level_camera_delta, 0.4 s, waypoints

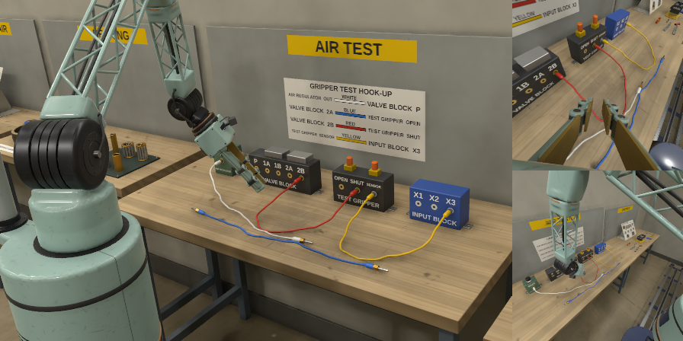R -76 785 1789, 58 82 -7, -13 0 -99, 25. Base. Camera 909, -4 38 92, 99 10 0

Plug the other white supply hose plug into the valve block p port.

R571513368498545500500 B500500500
